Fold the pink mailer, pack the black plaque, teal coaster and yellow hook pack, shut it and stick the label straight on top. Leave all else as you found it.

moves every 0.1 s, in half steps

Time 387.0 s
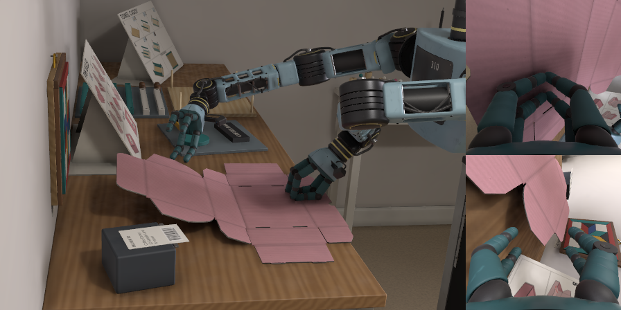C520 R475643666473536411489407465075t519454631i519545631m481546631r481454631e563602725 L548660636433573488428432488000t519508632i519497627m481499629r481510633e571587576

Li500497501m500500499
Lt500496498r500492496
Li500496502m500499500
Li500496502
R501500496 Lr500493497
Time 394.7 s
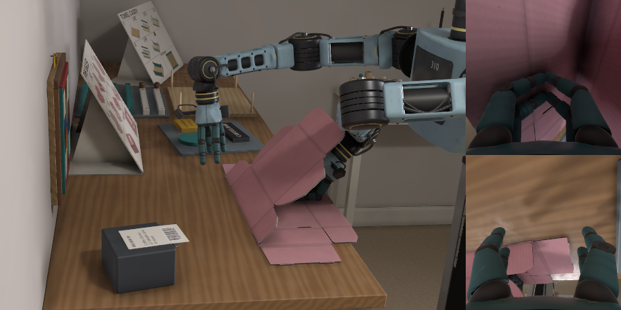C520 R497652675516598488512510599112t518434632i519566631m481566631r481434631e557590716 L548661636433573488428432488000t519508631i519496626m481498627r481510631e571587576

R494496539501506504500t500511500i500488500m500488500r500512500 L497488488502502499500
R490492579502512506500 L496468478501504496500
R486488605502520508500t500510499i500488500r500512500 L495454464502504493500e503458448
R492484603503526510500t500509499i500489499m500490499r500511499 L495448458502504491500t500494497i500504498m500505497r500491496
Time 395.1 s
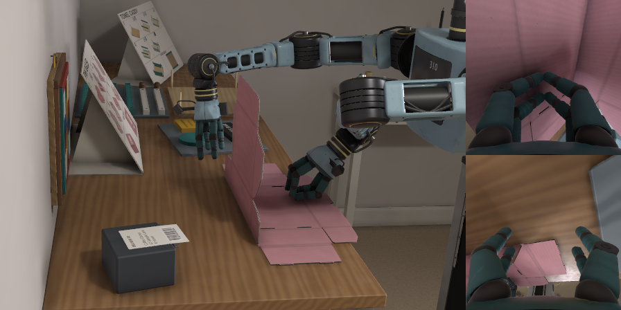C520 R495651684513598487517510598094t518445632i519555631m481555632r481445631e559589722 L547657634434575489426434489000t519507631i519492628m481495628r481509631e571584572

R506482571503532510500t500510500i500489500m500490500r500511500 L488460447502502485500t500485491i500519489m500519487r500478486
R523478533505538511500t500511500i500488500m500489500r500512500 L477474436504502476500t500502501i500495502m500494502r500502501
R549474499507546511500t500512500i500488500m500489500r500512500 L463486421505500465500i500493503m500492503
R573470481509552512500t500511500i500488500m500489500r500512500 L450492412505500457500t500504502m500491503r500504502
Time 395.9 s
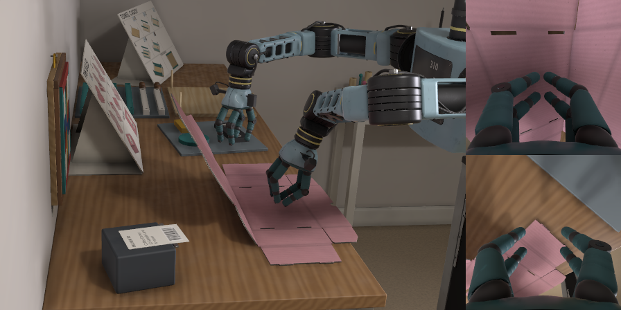C520 R513643687494600494561509578052t518466631i519535631m481536631r481465631e573585743 L536652611467594494407467487005t519508632i519487631m481488631r481509632e579576546

R626476446502558516500t500508498i500488498m500488498r500512498 L455506454509500463500t500481488i500527484m500527483r500472481
R621484441498554515500t500503500i500496500m500497500r500503500 L463518470506500469500t500476484i500534477m500534476r500466474
R615494432494548516500t500498500i500502500m500501500r500499500e505496505 L472528481505500478500t500483489i500525483m500526483r500475481
R610504423490544517500t500496501r500495501 L480532489502500485500t500490494i500517490m500517490r500483489e490518517
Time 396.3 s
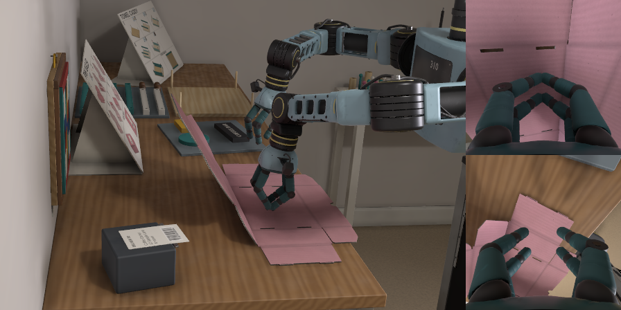C520 R532640679482598497581516556042t518470631i519529631m481530631r481471631e577585748 L529654605486599498402485486000t519502628i519493627m481493627r481503628e579578545

R610516407489540520500 L490524492502500491500t500496498i500507496m500507496r500492495
R610524392487538522500 Lt500503501i500497501m500498501r500502500
R611532382485536523500 Lt500504502i500495502m500495502r500505502
R607534374483534523500 L501502498i500495502
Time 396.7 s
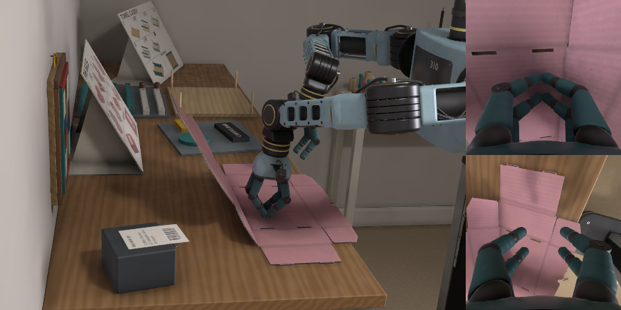C520 R548643663470595497588529537049t518467631i519533631m481533631r481467631e571588741 L528657604490599499402490486000t519505629i519490628m481491628r481506629e578580547

R604536375481530524500 Lt500498499i500503498m500503498r500497498
R597536381483528521500 Lt500487493i500519490m500518490r500481489
R584532397482524519500e451554356 Lt500479486i500531479m500530479r500469477
R571526415486520516500e463530369 Lr500472479
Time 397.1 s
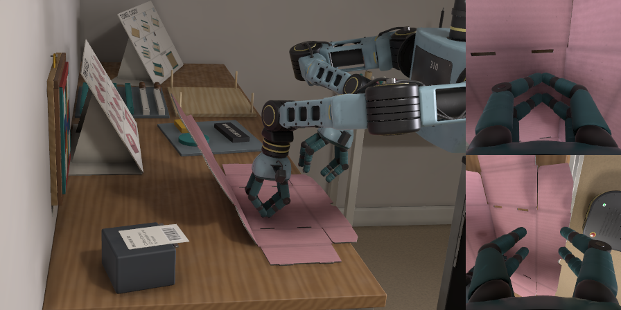C520 R563649645458591495588542520049t518467631i519533631m481533631r481467631e559598719 L528658604490599499402489486000t519503628i519493627m481493627r481503627e578580547

R547516444e476508411 Lt500488492i500519488m500520488r500480486
R527508470 Lt500494497i500510494m500511494r500489493
Lt500501501i500501500m500501500r500498499
Lt500505502i500493502m500494502r500506502
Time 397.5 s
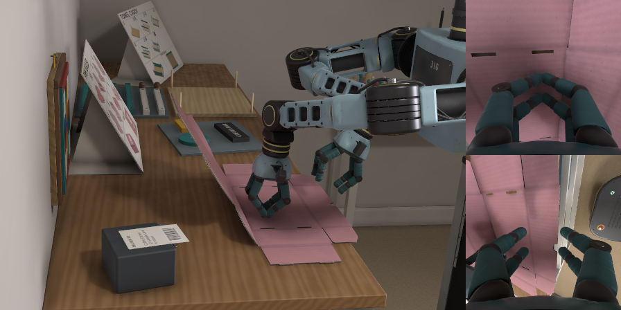C520 R568651638453588494587547513049t518467631i519533631m481533631r481467631e556599707 L528658604489599499402489486000t519504628i519492627m481493627r481504627e578580547

Lt500505502m500494502
Li500495502
Lt500492496i500511495m500511495r500489494
Lt500482490i500526486m500526485r500474484
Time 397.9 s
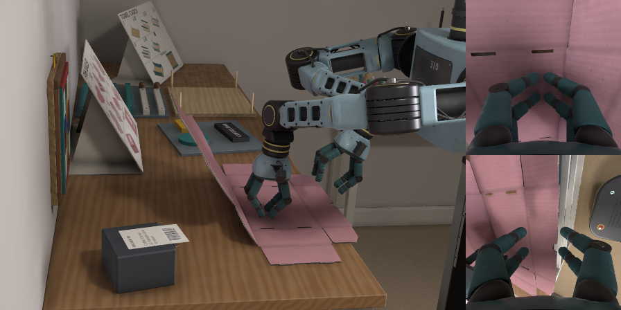C520 R568651638454588493587547513049t518467631i519533631m481533631r481467631e556599707 L528658604489599499402489486003t519507629i519488628m481489628r481507628e578580547

Lt500478486i500531479m500531479r500469477
R501500504 Lt500484491i500523485m500524485r500476484
Lt500491495i500515492m500515492r500485491
Lt500497499i500505498m500506497r500494497
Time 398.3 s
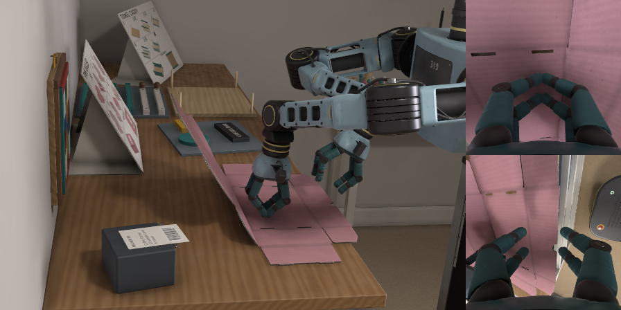C520 R568651638454588493587547513049t518467631i519533631m481533631r481467631e556599707 L528658604489599499402489486000t519503627i519493626m481493627r481503627e578580547

Lt500504502i500496502m500497502r500503502
Lt500505502i500493502m500494502r500506502
Li500494502
Lt500498499i500502499m500503499r500497498
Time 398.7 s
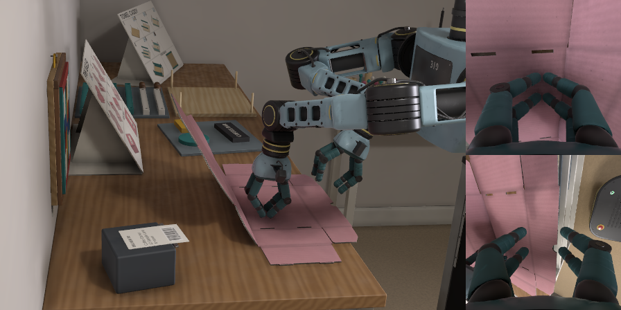C520 R568651638454588493587547513049t518467631i519533631m481533631r481467631e556599708 L528658604489599499402489486003t519507629i519488628m481488628r481507629e578580547

Lt500487493i500519490m500519490r500481489
Lt500478487i500531480m500532480r500469479
Lr500473480
Lt500487493i500520488m500521487r500480487
Lt500494497i500511495m500512494r500489494
Lt500500501i500502500m500503499r500498499
Lt500505503i500493503m500494503r500506503
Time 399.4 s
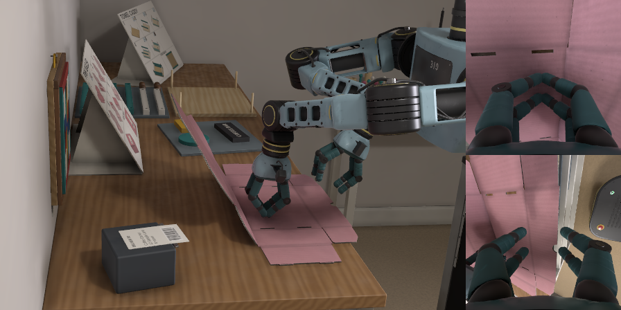C520 R568651638454588493587547513049t518467631i519533631m481533631r481467631e556599708 L528658604489599499402489486000t519504628i519492627m481492627r481503627e578580547

Lt500505502m500494502r500506502
hold
Lt500494497i500508496m500509496r500492496
Lt500483491i500524487m500524486r500477486
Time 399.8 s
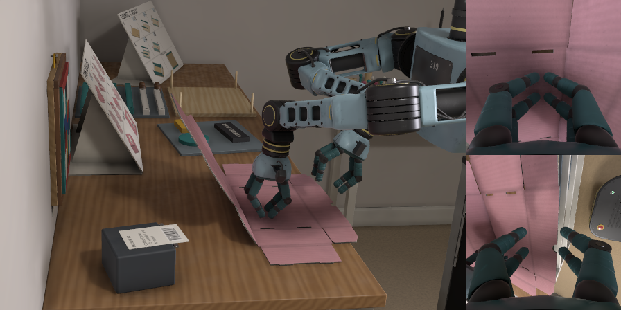C520 R568651638454588493587547513049t518467631i519533631m481533631r481467631e556599708 L528658604489599499402489486004t519507629i519487629m481488629r481508628e578580547

Lt500478486i500532478m500532478r500469477
Lt500483489i500525483m500526482r500475481
Lt500490494i500516490m500517490r500483489
Lt500496498i500507496m500508496r500492496
Lt500503501i500498501m500498501r500502501
Lt500506503i500493503m500494503r500506503
Lm500494502
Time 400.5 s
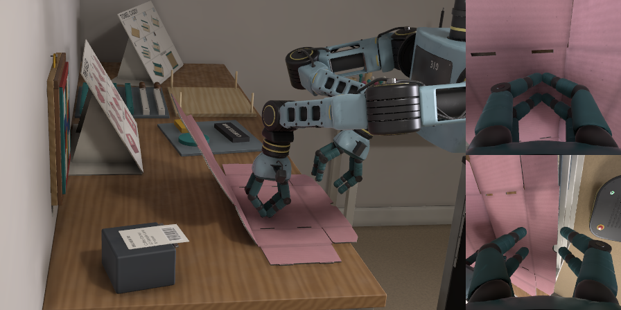C520 R568651638454588493587547513049t518467631i519533631m481533631r481467631e556599708 L528658604489599499402489486000t519506628i519490627m481491628r481505627e578580547

Lt500500501i500499500m500499500r500501500
Lt500488494i500516492m500516491r500485491
R502512499e498496501 L502502499t500479487i500530481m500529481r500472480
R502534501500496500500e498490499 L504508499t500479487i500530481m500530480r500471479
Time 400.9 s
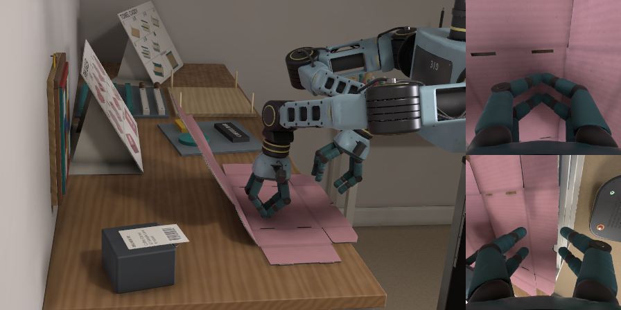C520 R568651638454588493587547513049t518467631i519533631m481533631r481467631e556599707 L528658604489599499402489486000t519503628i519493626m481493626r481503626e578580547

R501552502e498492499 L505514497t500487493i500520489m500520489r500481488
R501558504500494500500e499498504 L507518496t500494497i500511495m500511495r500489495
R495550503 L509518496t500499500i500501500m500502500r500499500
R487534499500496500500 L507516496t500505502i500493503m500494503r500506503
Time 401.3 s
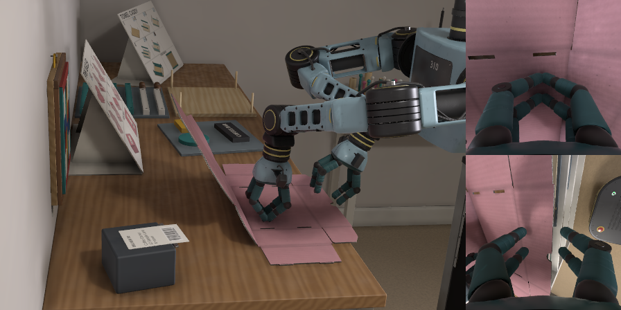C520 R568660638454588492587547515049t518467631i519533631m481533631r481467631e556598707 L528660603489599499402489486000t519504628i519492627m481492627r481504627e578581546

R481518497 L505512497
R474508495 L505512497t500495497i500508496m500508496r500490495
R474492495 L503512497499500498500t500485491i500521488m500521487r500475484
R478468495 Lt500480488i500527482m500527482r500469478
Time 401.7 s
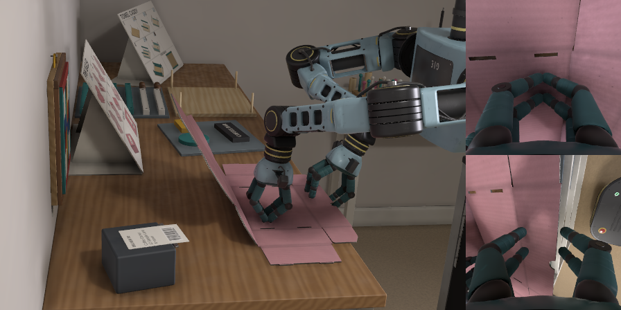C520 R564662638454588492587547516049t518467631i519533631m481533631r481467631e556598708 L529660603489599499402489486000t518505628i519493626m481494626r481505627e578581546

R482450496
R484442496499500498500 Lt500480489i500525483m500526483r500472480
R476446494500500494500m500498500 Lm500526483
R467450492500500492500i500497500 Li500526484m500527483r500471480
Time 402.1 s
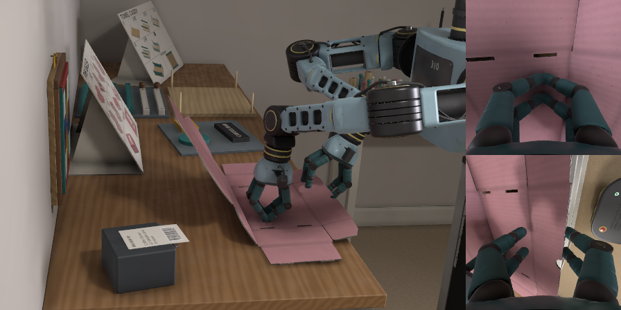C520 R562654637455589492587546516053t518467631i519537631m481537631r481467631e556594710 L529660603489599498402489486000t518504627i519494626m481494626r481504627e578581546

R458454490501500489500i500495500m500495500
R451454488501500487500i500493501m500493500 Lt500479488
R443458486503500487500i500491500m500491500 Li500526483r500470479
R438462485503500487500i500490500m500490500 Lt500478488m500527483r500469479
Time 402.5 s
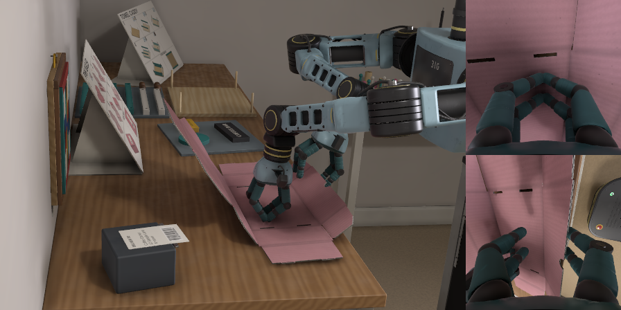C520 R555648636461592493590540517053t518467631i519537631m481538631r481467631e556590713 L528660603489599498402489486000t518504628i519495627m481495627r481505628e578581546

R436474484501502489500m500490500 Lm500527482r500469478
R434484484i500491499m500491499 Li500527482
R432496487501502496500m500491499
R434506486
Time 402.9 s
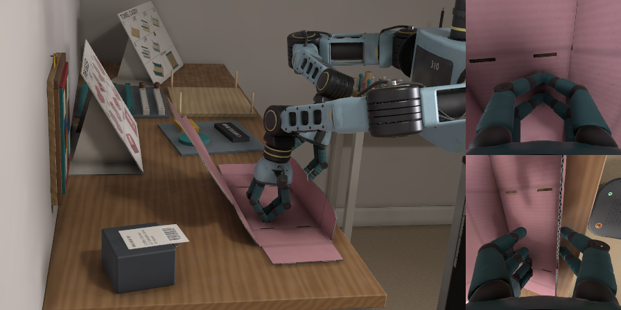C520 R546645634466594494592535517048t518467631i519532631m481533631r481467631e555588713 L528660603489599498402489486000t518504629i519494627m481495627r481504628e578581546

R441514489
R449520489
R459522492i500497500m500495499
R467522494i500498500
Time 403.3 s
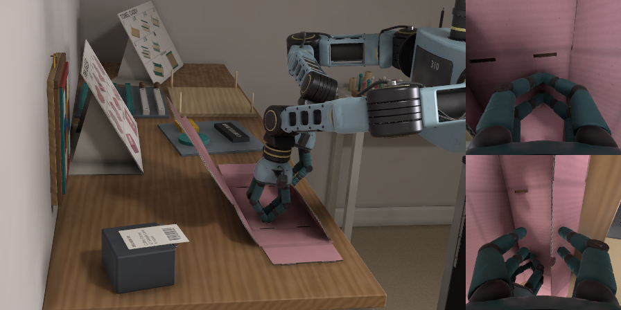C520 R537647633467594494593534517047t518467631i519530631m481532631r481467631e555589711 L528660603489599498402489486000t518504629i519494627m481495627r481504628e578581546

R478518495
R487512497i500499500m500496499
R502500499
R519484503i500499500m500496500
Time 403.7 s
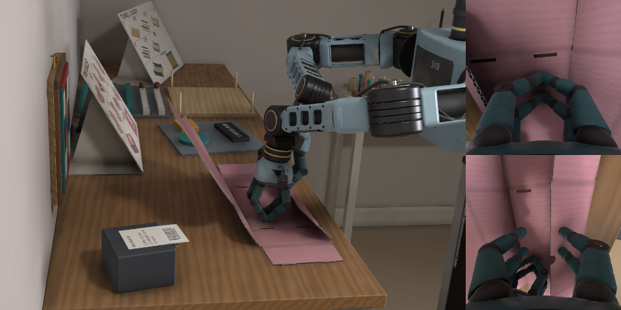C520 R535649632467594494593534517047t518467631i519531631m481532631r481467631e555589711 L529660603489599498402489486000t518504629i519494627m481495627r481504628e578581546

R535474507i500500499
R546470509i500501500 Lm500528481
R550476509m500497500
R552484509500500500500i500501500m500497500
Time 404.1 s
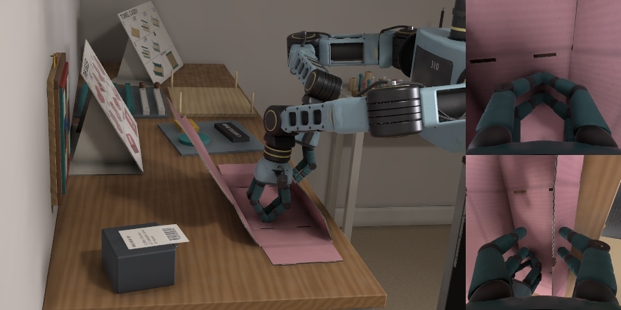C520 R541645633466594494592534517048t518467631i519531631m481532631r481467631e555588713 L529660603489599498402489486000t518504629i519494627m481495627r481504628e578581546

R554492508501500502500i500501500
R558500509499500504500i500501500m500498500
R556508508500500506500i500501500
R550512508498500507500
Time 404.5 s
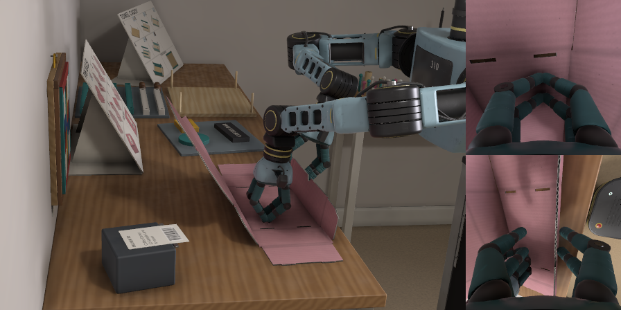C520 R549644635464593493592537517049t518467631i519532631m481530631r481467631e556589713 L529660603489599498402489486000t518504629i519494627m481495627r481504628e578581546

R531516525m500502500
R510520553501500498500
R487524601504500491500m500503500
R472528650504500482500
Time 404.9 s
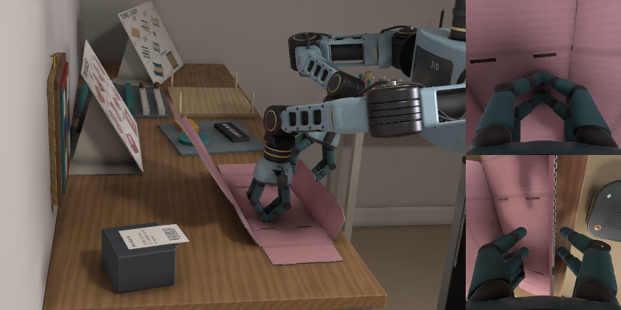C520 R552647642464593493591537517049t518467631i519532631m481532631r481467631e558590720 L529660603489599498402489486000t518504629i519494627m481495627r481504628e578581546

R464526677505500478500
R462524678503500479500e620476656
R471518642504500482500e600476610
R482510588
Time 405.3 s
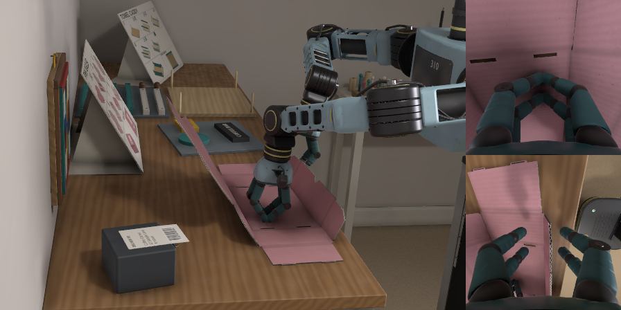C520 R547651668474596494595526518049t518467631i519532631m481533631r481467631e575587745 L529660603489599498402489486000t518504629i519494627m481495627r481504628e578581546

hold
hold
hold
hold
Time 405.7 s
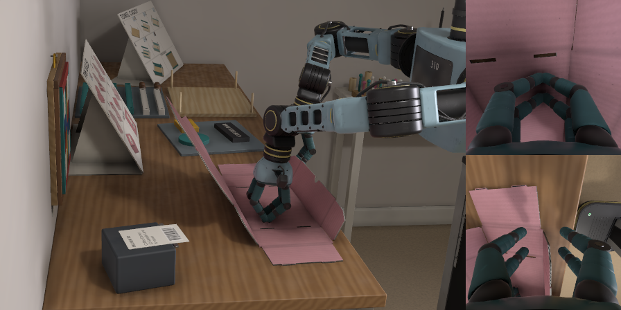C520 R546652674476597495595524518049t518467631i519532631m481533631r481467631e579586749 L529660603489599498402489486000t518504629i519494627m481495627r481504628e578581546

hold
hold
hold
R501500496
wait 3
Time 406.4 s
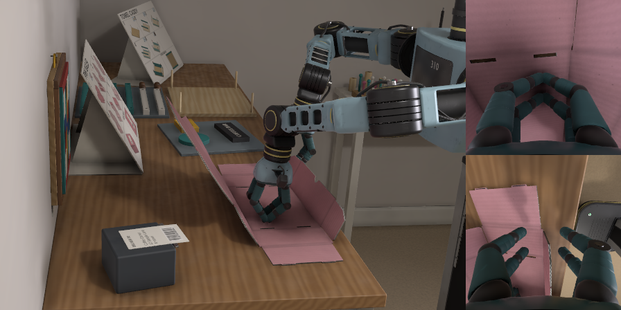C520 R546652673476597495595524518049t518467631i519532631m481533631r481467631e578586748 L529660603489599498402489486000t518504629i519494627m481495627r481504628e578581546

R453492496501496498500
R408484489502494493500
R387478466
R400476442501496496500
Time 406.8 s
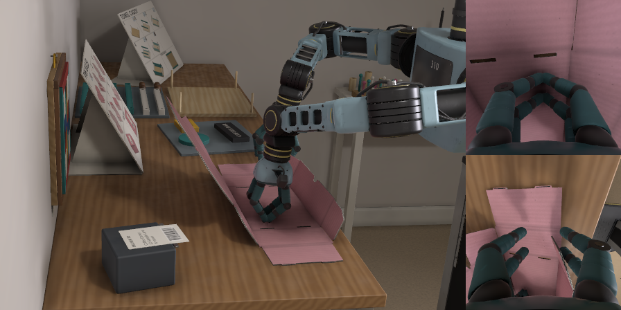C520 R533650671480598496596521521049t518467631i519532631m481535631r481467631e574586745 L529660603489599498402489486000t518504629i519494627m481495627r481504628e578581546

R428480416
R454488403
R480500402m500497500e446504419
R501510409m500496500e456502427
